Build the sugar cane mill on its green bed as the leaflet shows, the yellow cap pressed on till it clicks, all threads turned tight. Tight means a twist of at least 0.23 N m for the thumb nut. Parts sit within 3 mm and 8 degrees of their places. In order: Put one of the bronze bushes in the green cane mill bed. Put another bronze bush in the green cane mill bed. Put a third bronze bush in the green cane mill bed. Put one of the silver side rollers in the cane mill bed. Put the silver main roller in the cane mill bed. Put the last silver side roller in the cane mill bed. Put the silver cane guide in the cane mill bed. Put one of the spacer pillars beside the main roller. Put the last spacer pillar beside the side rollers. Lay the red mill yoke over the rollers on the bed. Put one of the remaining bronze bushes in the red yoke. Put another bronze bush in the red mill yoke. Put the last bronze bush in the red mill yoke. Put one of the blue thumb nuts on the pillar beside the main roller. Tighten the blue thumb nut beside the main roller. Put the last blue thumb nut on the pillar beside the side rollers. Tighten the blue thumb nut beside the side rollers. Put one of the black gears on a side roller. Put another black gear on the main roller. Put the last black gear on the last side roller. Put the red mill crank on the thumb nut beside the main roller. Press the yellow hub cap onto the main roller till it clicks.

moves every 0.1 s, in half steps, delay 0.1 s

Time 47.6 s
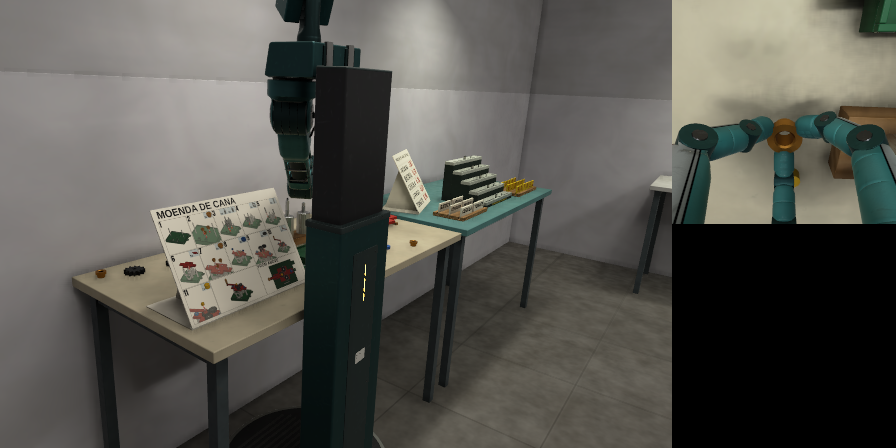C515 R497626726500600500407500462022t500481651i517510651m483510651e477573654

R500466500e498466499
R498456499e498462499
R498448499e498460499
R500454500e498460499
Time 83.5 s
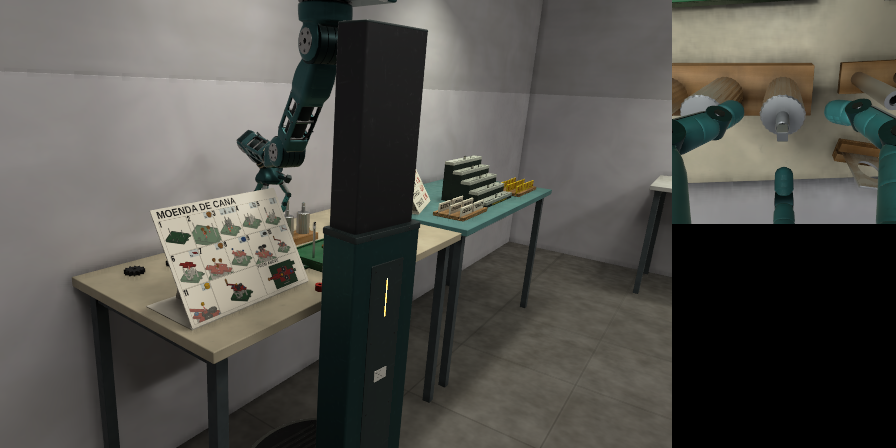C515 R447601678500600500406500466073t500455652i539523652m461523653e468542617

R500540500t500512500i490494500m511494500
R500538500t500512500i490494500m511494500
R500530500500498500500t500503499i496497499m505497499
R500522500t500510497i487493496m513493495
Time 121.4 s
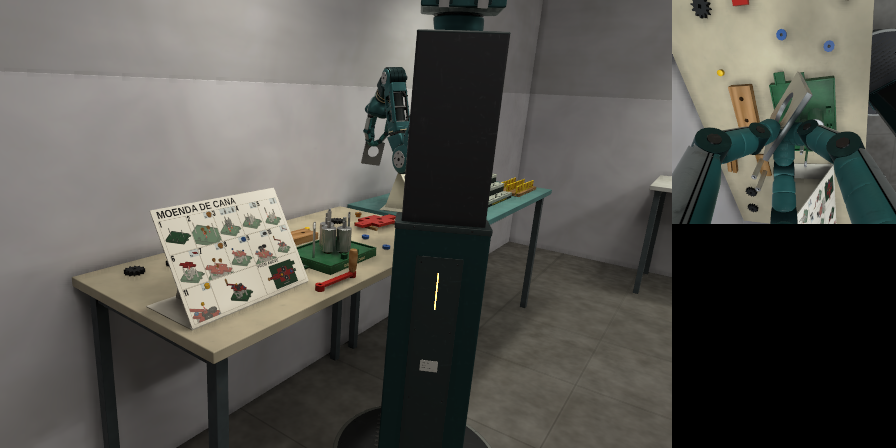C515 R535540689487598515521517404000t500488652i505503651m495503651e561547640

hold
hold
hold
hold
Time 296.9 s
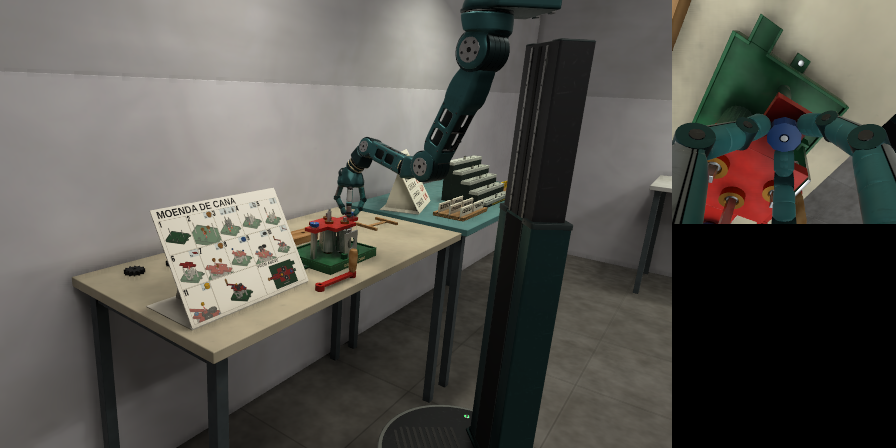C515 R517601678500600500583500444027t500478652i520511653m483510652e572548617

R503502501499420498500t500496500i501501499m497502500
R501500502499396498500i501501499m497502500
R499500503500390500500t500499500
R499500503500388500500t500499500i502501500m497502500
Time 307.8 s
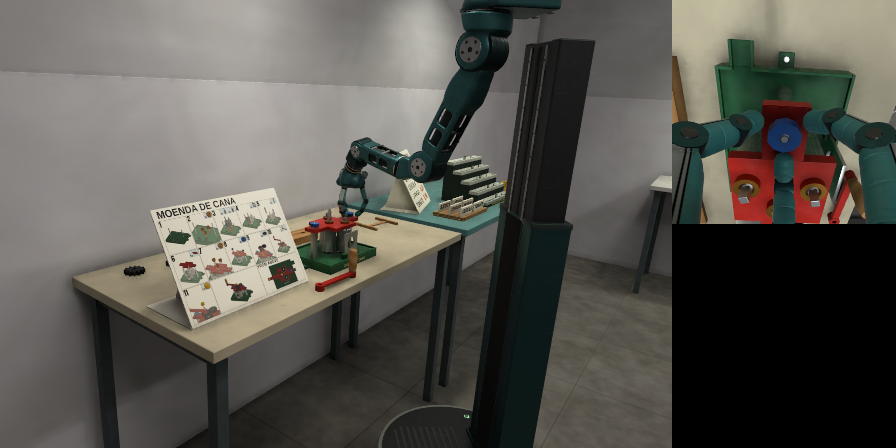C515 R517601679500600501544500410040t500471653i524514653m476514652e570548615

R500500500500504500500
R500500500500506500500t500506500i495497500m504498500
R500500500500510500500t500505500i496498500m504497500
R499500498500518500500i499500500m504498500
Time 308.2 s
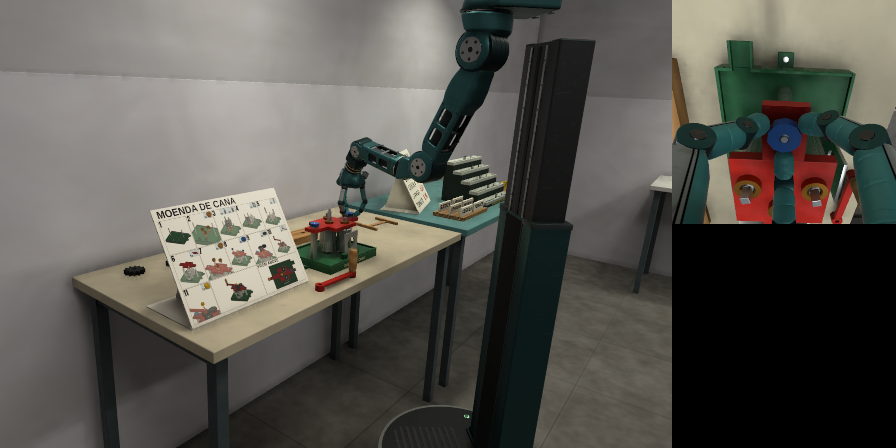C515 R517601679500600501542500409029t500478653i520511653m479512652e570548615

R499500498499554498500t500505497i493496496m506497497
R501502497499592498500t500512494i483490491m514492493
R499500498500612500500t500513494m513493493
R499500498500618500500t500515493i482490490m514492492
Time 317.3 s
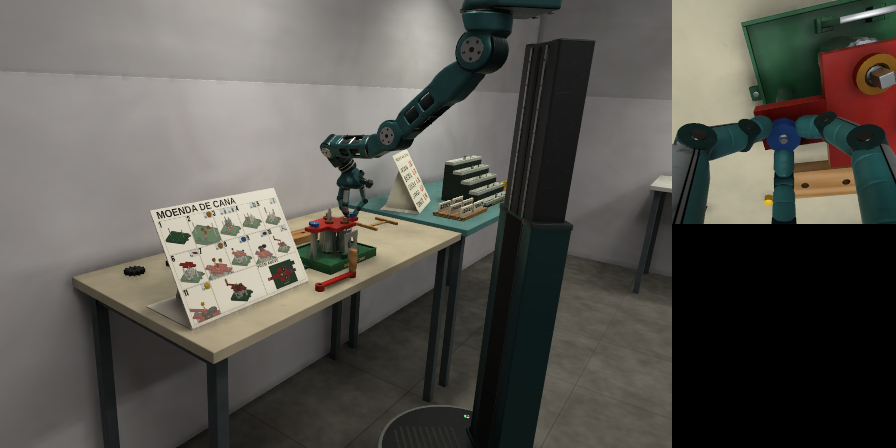C515 R517601679500600501400500491022t500480651i517510651m484509650e547526633

R501498497502620508500
R501496497501620506500
R501496497498620505500
R499498498494620501500
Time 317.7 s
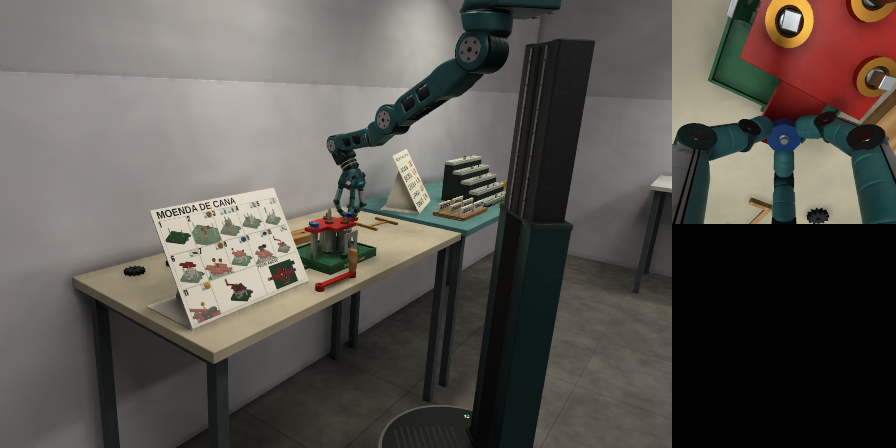C515 R518601679498600504430496571022t500480651i517510651m484509651e547517643

R497498499493618499500
R497498499493612499500
R497496499498604501500t500525485i469481476m529483478
R497498499501606502500t500520490i475484483m523486485
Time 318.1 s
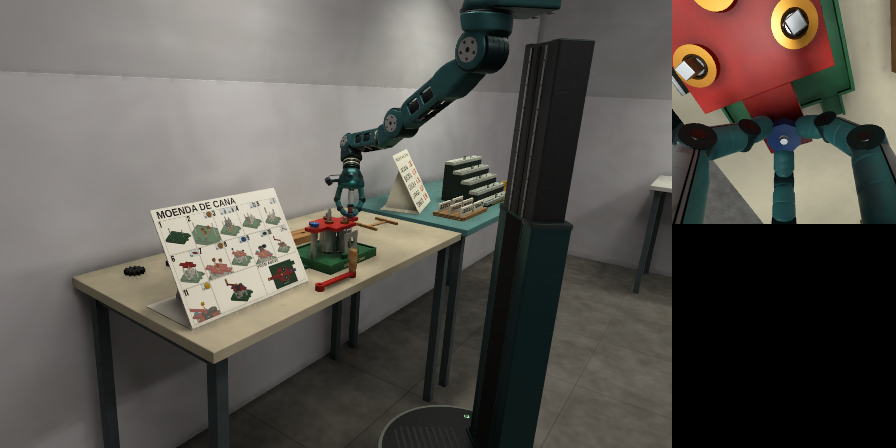C515 R518602679501600500507499600022t500480651i517510651m484509651e554522645

R497498499501612502500t500523487i472482479m527484481
R497498499501620502500t500526485i469480476m530482478
R498498501503622501500t500527484i467479474m531482476
R498498501503622501500i466479473
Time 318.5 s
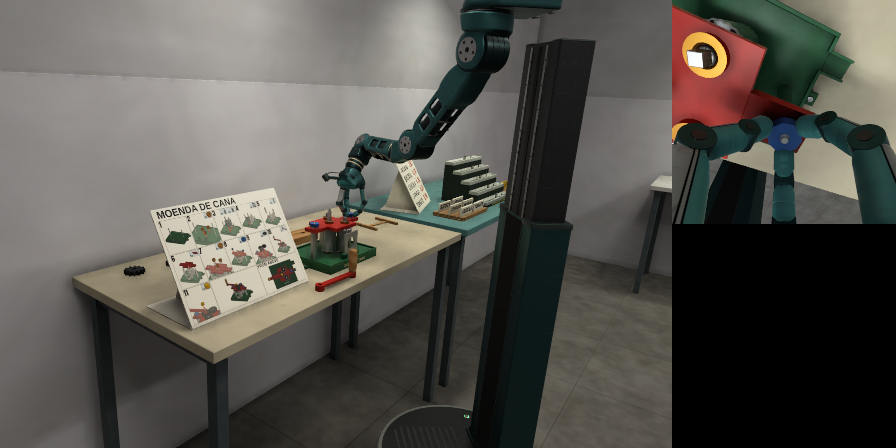C515 R518601679501600500577499564022t500480651i518510651m485509650e565537634

R498498501503622501500i467479473
R501500497503622501500i468480474m533481474
R504498498503620501500t500524486i467479474
R502498499501598502500t500525485i468480474
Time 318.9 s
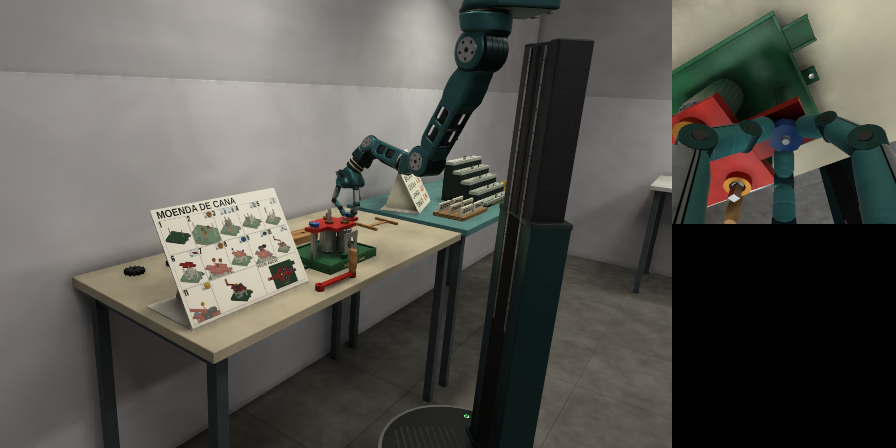C515 R517601679501600500598499482022t500481650i517510651m483510651e572546621

R501500497501552502500i467480474
R502500495502518499500
hold
Rt500522487i467480474m535480473
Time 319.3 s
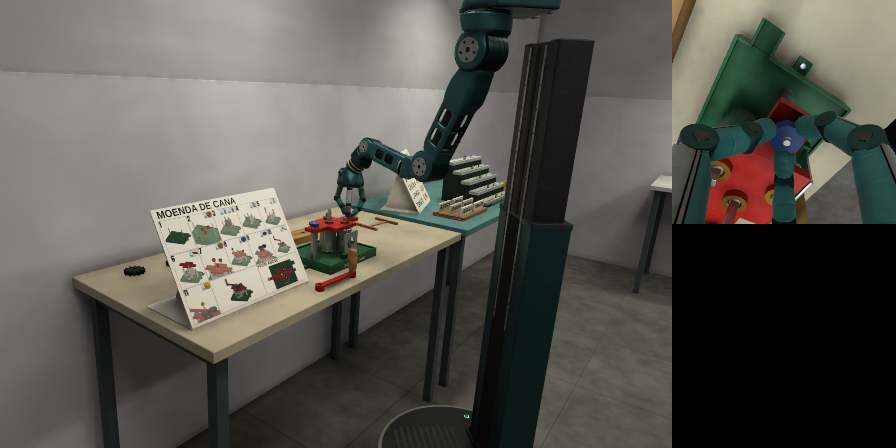C515 R517601679499600500582501443022t500483650i517510651m482511651e572548617

Rt500513494i480488488m521488488
R503498494t500501499i498499499m502499499
Rt500499500i501500500m499500500
Rt500499500m499501500
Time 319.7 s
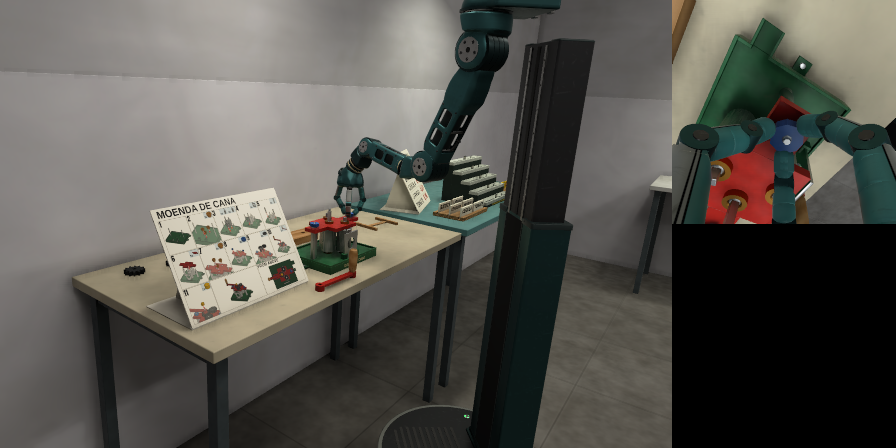C515 R517601679499600501582501443024t500483650i519511652m481511652e572548617

R503496494499500498500t500499499i500500499m498501500
R501486488499494498500t500499499i500500499m498501500
R495472478500486500500t500492500i507504500m493504500
R490462465501480502500t500483502i513507501m488507501
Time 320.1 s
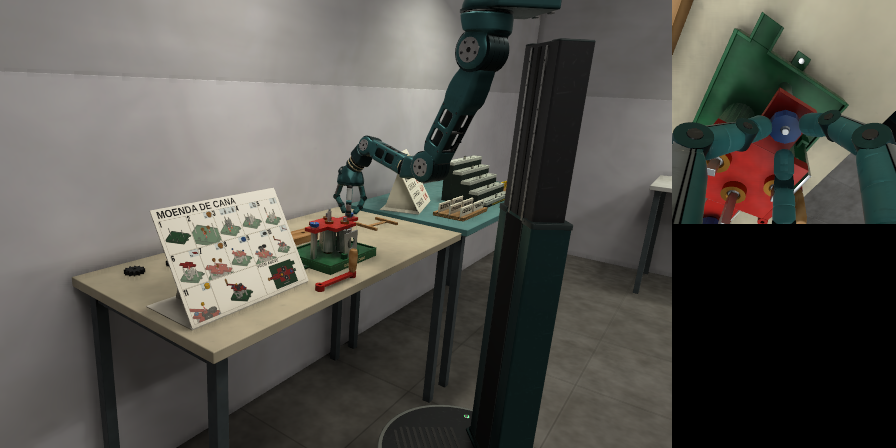C515 R517599677500600500583500444029t500479650i521512651m479512652e572548616

R489456454501474502500t500480502i516509501m485509501
R488456448500468500500t500484501i513507500m487508500
R486458444500466500500m492505500
R485460442501464502500i504502500
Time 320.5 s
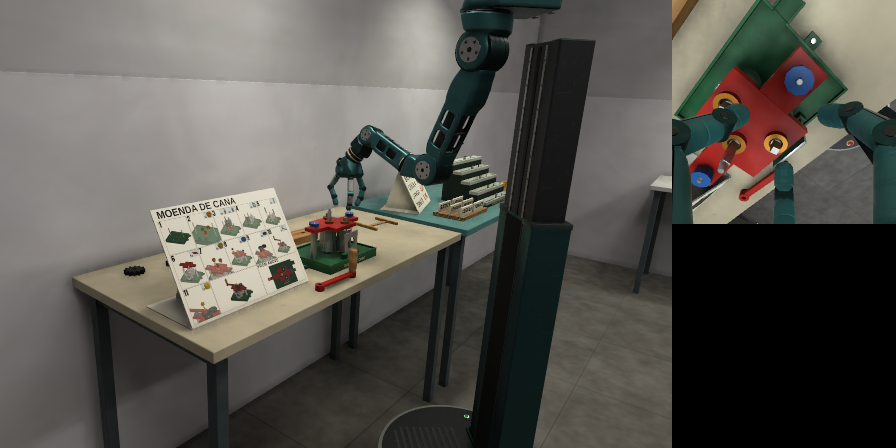C515 R514589667499600501593502463068t500457652i537521652m463521652e574549613

R484462441501464502500
R484464441501464502500
R485464442499466503500
R485464442498466501500
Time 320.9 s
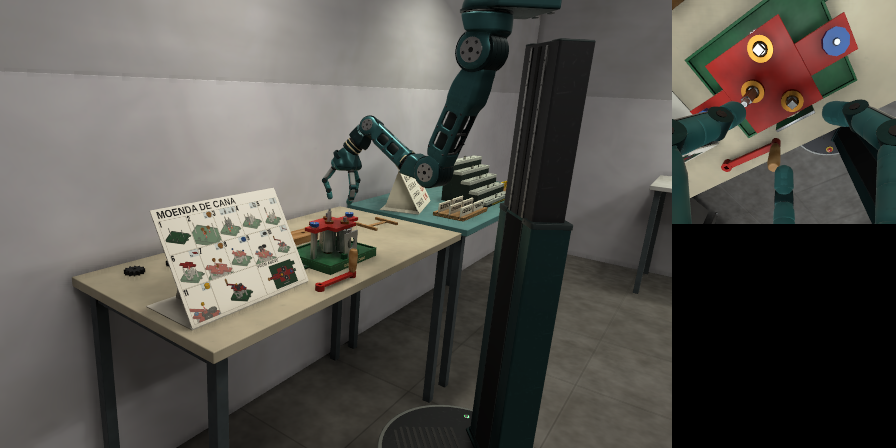C515 R511581655497600502599504488073t500455652i539523652m461522652e574550609

R484464441498464501500
R485462442501464502500
R485462442501466502500
R484464441499466503500
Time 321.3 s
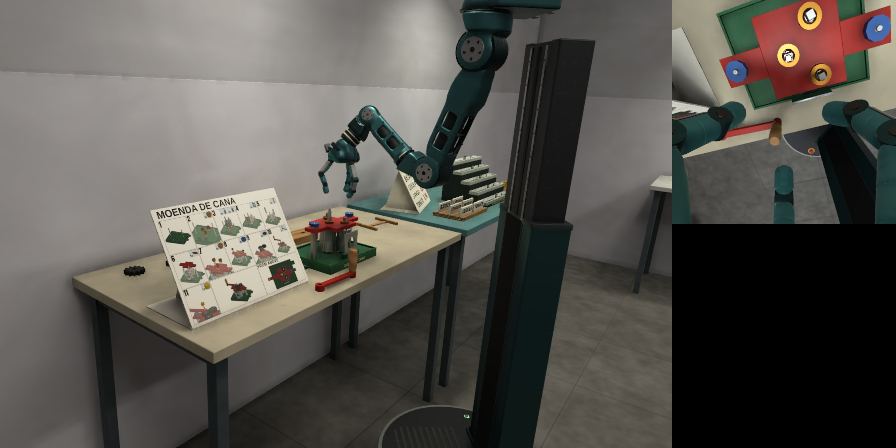C515 R508573642495600502599505514073t500455652i539523652m461522652e572550607

R484464441498464501500
R485464442498464501500
R485464442501466502500
R485464442501466502500
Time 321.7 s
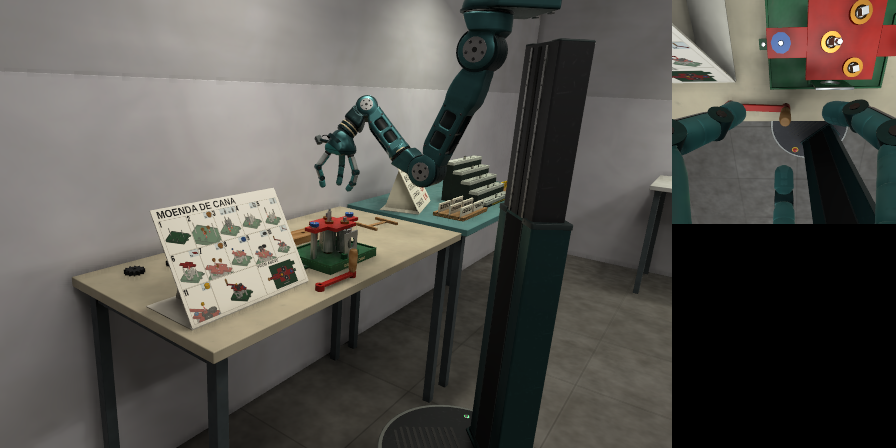C515 R505566629493600501592506539073t500455652i539523652m461522652e569549607

R485464442499466503500
R485468447498468501500
R488474457498474501500
R491480471500482500500
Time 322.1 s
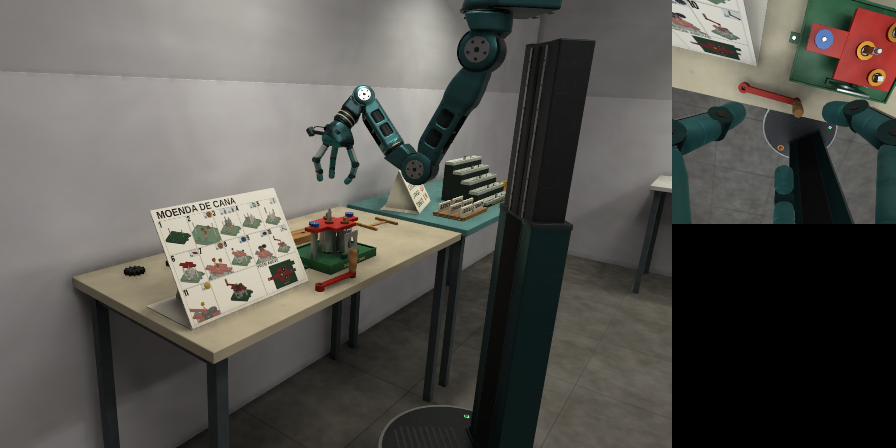C515 R502559618492600500579507560073t500455652i539523652m461522652e563548606

R495488482500488500500
hold
hold
hold
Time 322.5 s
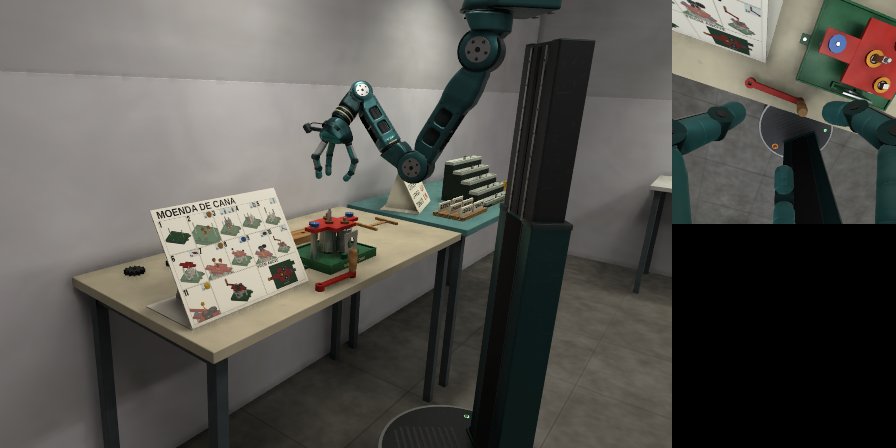C515 R501556615492600499575507566073t500455652i539523652m461522652e561547606

hold
hold
R498500501
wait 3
B503500503
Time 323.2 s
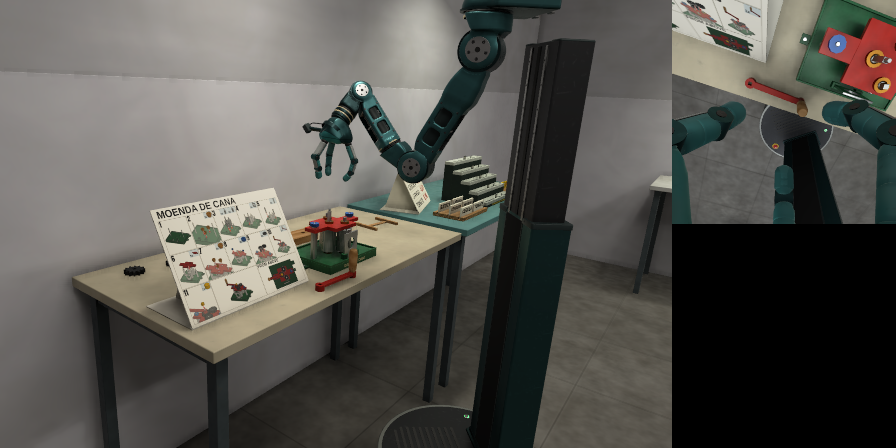C515 R501556615492600499575507566073t500455652i539523652m461522652e560547606

B512500513
B525501529
R492504497 B538502545
R486506494 B549503557
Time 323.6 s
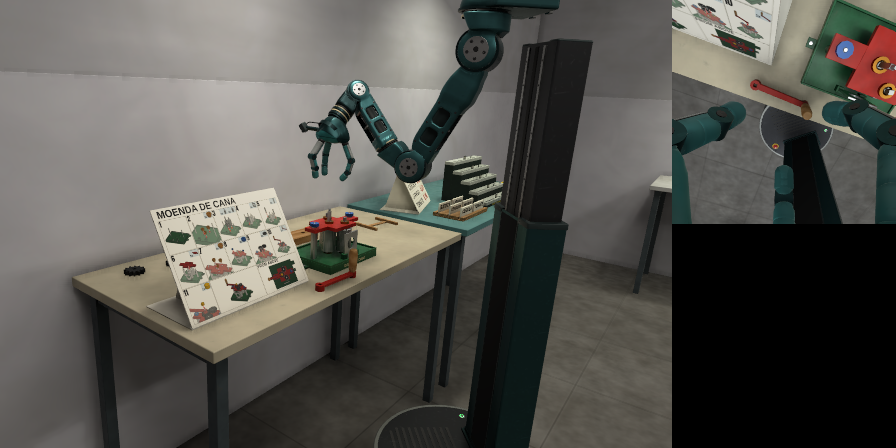C515 R496556610491600498572507569073t500455652i539523652m461522652e555547604

B558503564
B562504569
B562504571
B559504567
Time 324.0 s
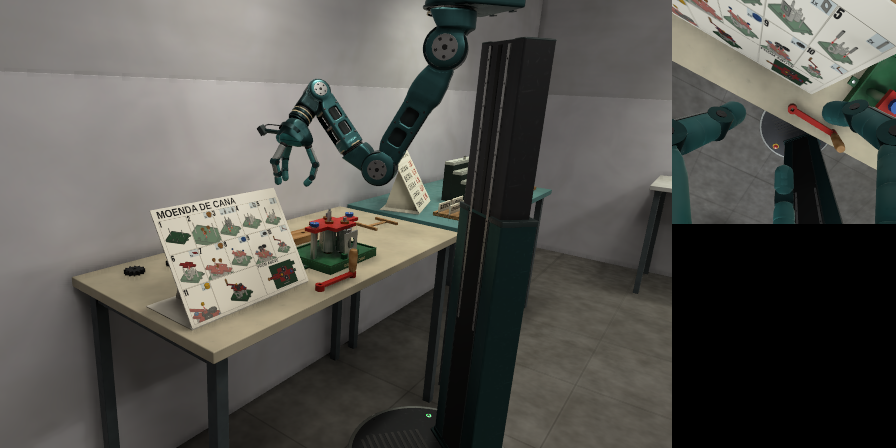C515 R470557585492600497559507581073t500455652i539523652m461522652e531547589

B552503557
B542502547
B529501533
R507496505 B516501517
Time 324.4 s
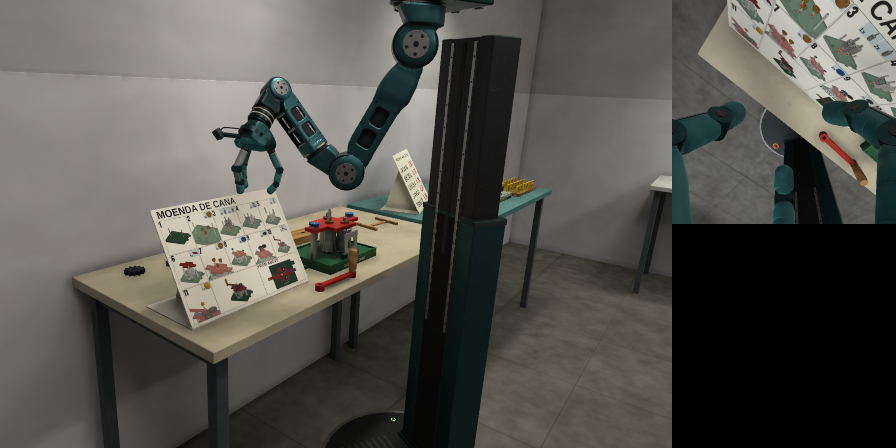C515 R451557556493600496543506590073t500455652i539523652m461522652e510547572

B506501502
B504500491
B507500481
B513500472
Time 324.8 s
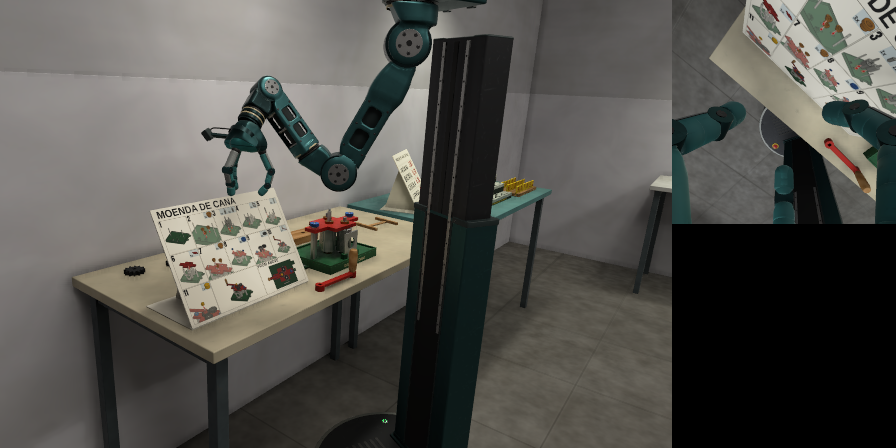C515 R448556552493600496541507591073t500455652i539523652m461522652e506547569

R492504499 B518500462
B522500453
B526499445
R501500504 B529499438
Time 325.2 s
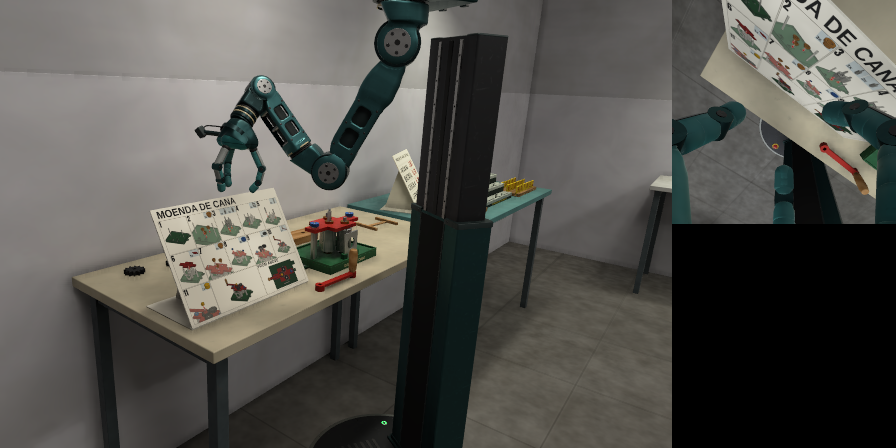C515 R439556560493600497550507586073t500455652i539523652m461522652e499547571

B532498432
B535498425
B537497421
B538497418
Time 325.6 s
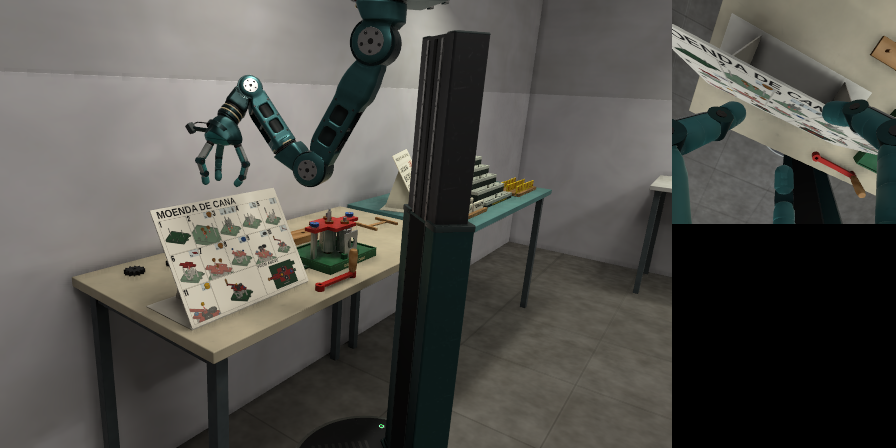C515 R427556579492600498566507575073t500455652i539523652m461522652e487547578

B539497416
B540497416
B541497415
B540497416
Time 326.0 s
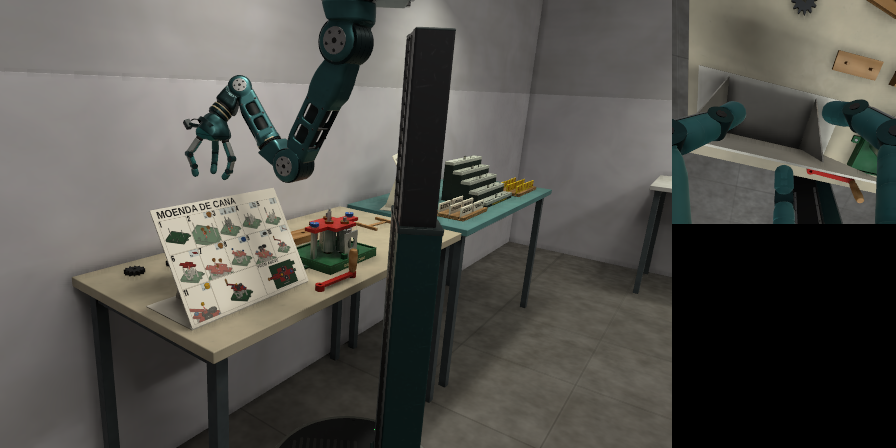C515 R416557602492600500580507559073t500455652i539523652m461522652e474547590

B539497417
B537497421
B535497427
B533497432
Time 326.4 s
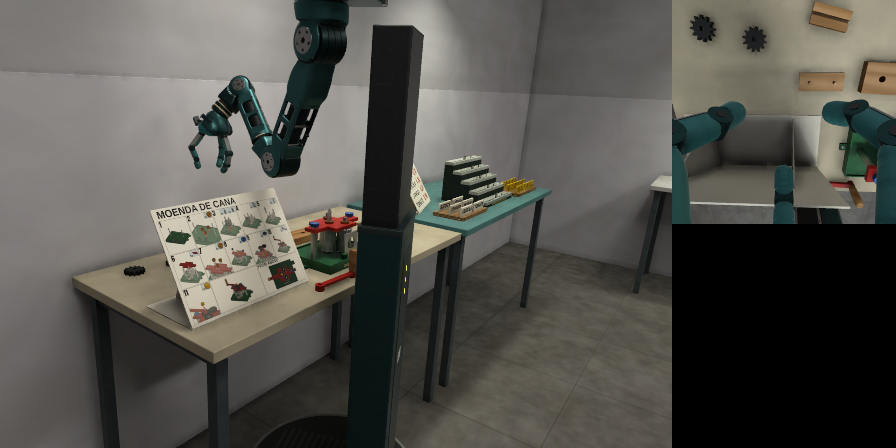C515 R411557630492600502592507538073t500455652i539523652m461522652e464547605

B530498438
B527498446
B523498454
B519499462
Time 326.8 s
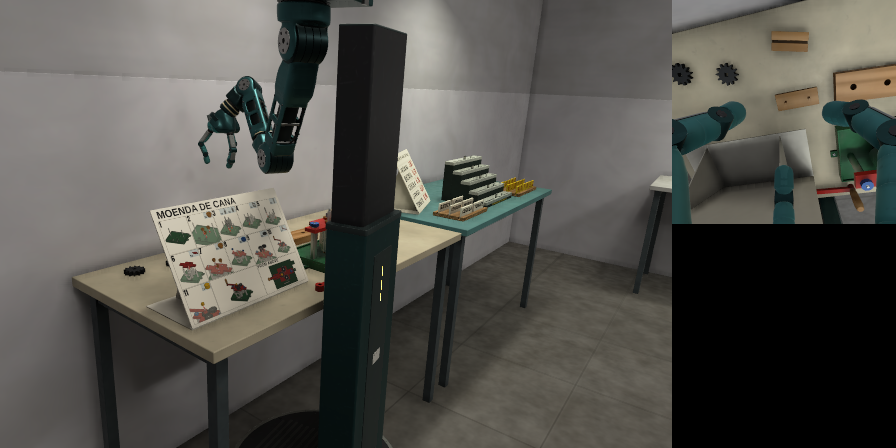C515 R412557656493600503598507517073t500455652i539523652m461522652e459547617

R501498498 B515499471
B510499479
B506499488
R500500496
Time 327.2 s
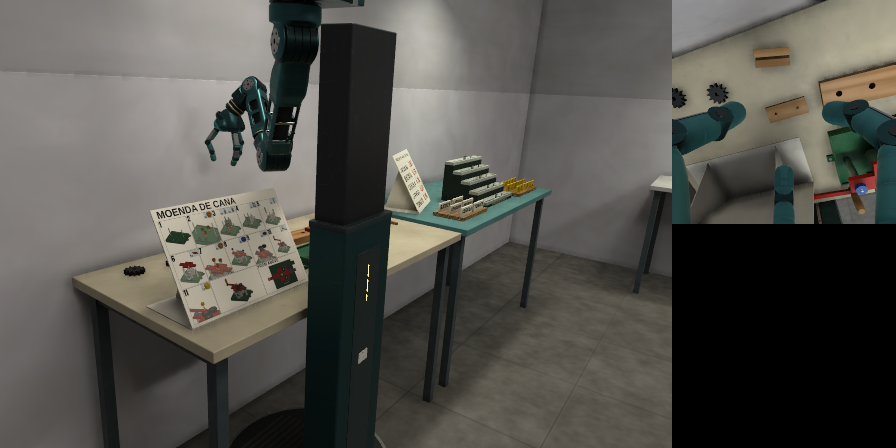C515 R414557667493600504599507509073t500455652i539523652m461522652e457547624

hold
hold
hold
hold
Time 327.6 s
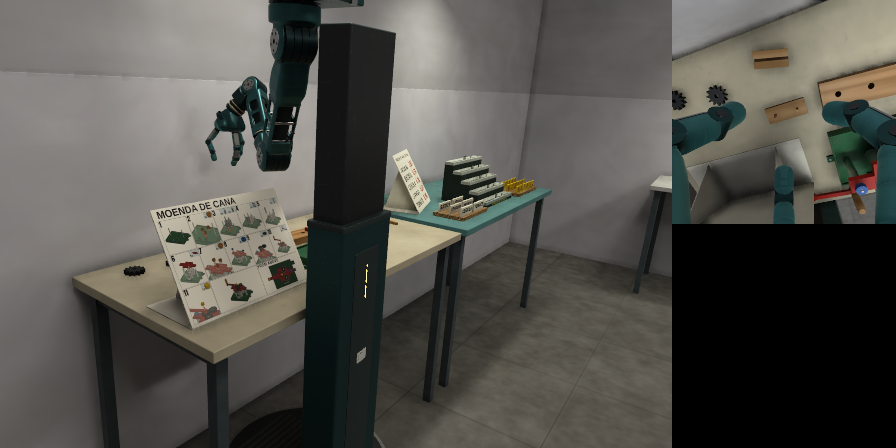C515 R414557667493600504599507508073t500455652i539523652m461522652e457547625

R499500502
hold
hold
hold
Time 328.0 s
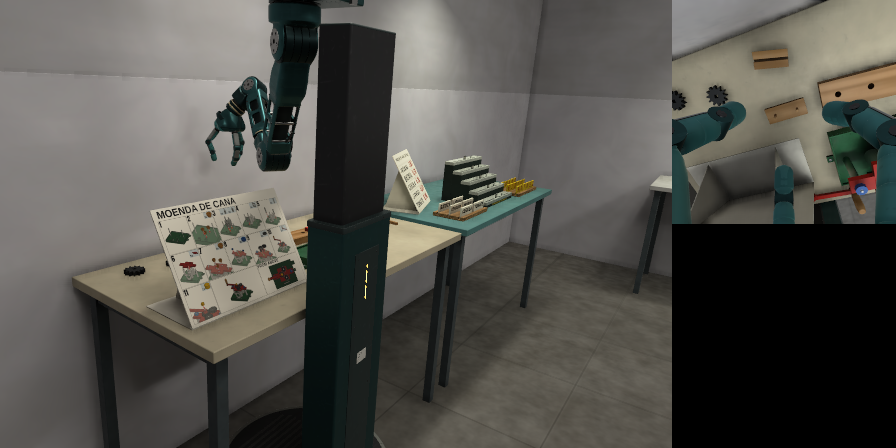C515 R414557668493600504599507508073t500455652i539523652m461522652e457547625

R496506494500496500500 B500500500
R492516490500490500500
R484526482501482498500
R478536477501474498500
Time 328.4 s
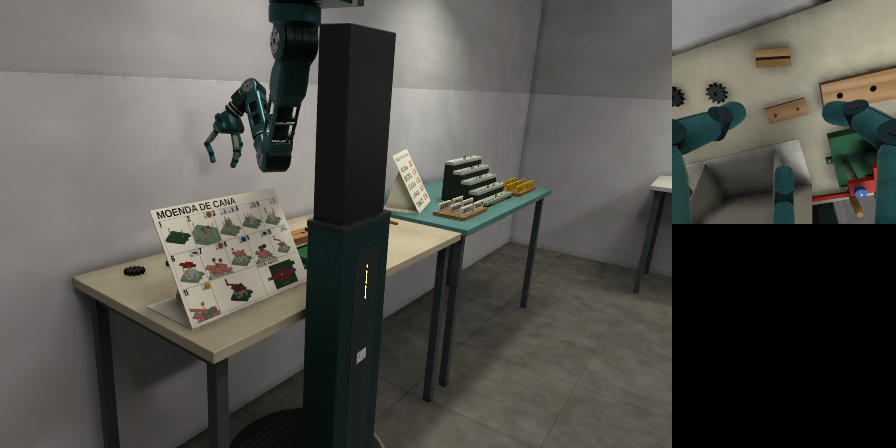C515 R413559666493600504599507512073t500455652i539523652m461522652e457547624

R472546470499468497500
R468552463499464497500
R465554462501462498500
R467556463501462498500
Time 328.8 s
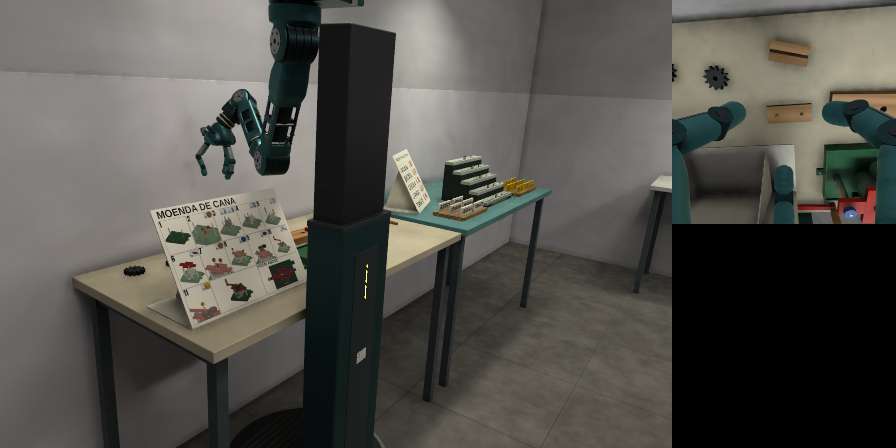C515 R407569659494600502593504536073t500455652i539523652m461522652e457549619

R467556461500462500500
R467554461500462500500
R467554463501462498500
R467556463499462497500
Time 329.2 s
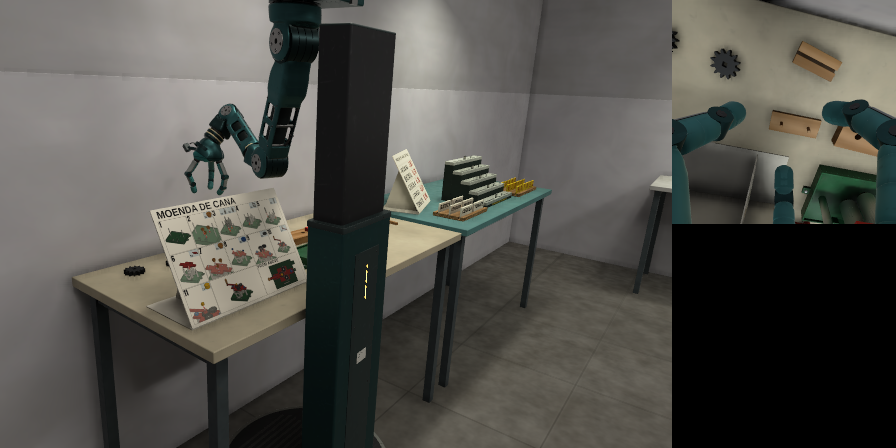C515 R400581651495600501579503561073t500455652i539523652m461522652e456550614

R467556463499462497500
R467556463501462498500
R467554463501462498500
R467556461500462500500
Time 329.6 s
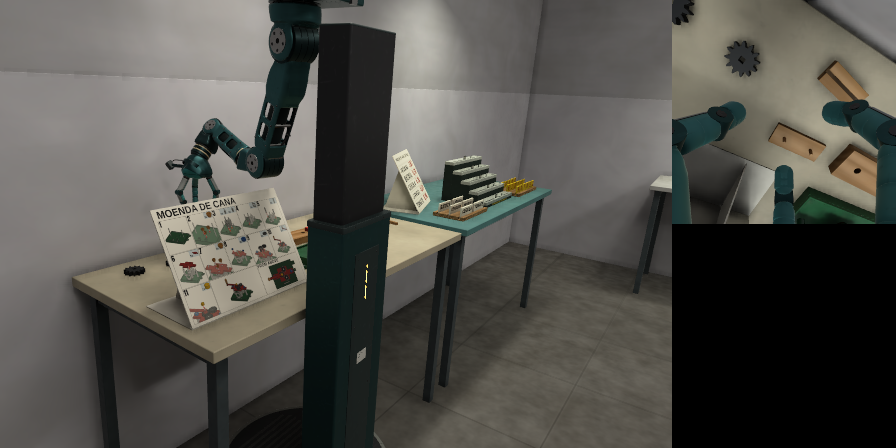C515 R393593643497600500559501581073t500455652i539523652m461522652e452550613

R467556463500462500500
R467558463501462498500
R467560463501462498500
R467562463501462498500
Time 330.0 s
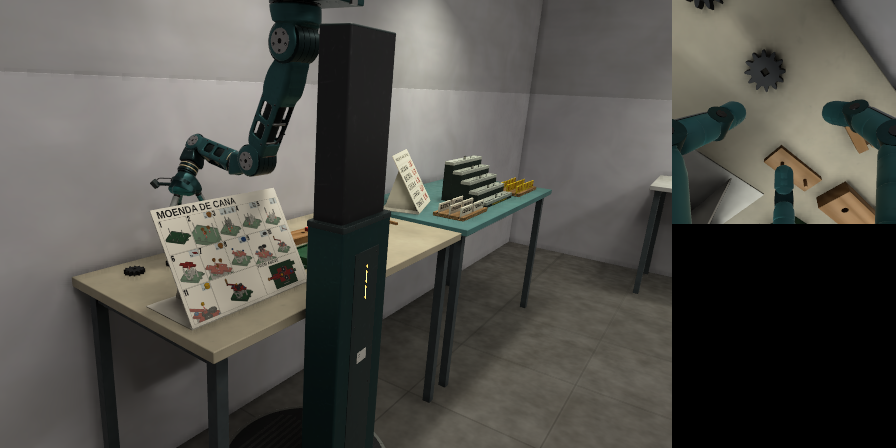C515 R386605634499600500534500594073t500455652i539523652m461522652e447548612

R469564466499466497500
R475562473498472499500
R484552482500482500500
R495536491500490500500
